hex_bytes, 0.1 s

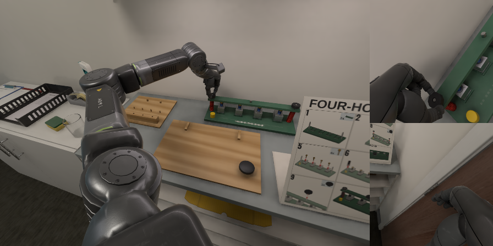R 451 186 -258, 0 100 0, 88 0 47, 96, tips 15 -12 123, 21 106 124, 4 106 125, -13 107 122, -28 104 102. L 95 392 635, 0 100 0, -68 0 -73, 12, tips 20 -28 124, 15 -65 125, 6 -45 63, -10 -42 56, -22 -42 51. Base. Head 62 39. Camera 497, -4 66 75, 100 7 0

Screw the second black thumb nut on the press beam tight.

8008008008008008000008008008008008008008008008008008008008008008008087F77FF801802840FFF800800800800800800800800800800800800800800800800800800800800
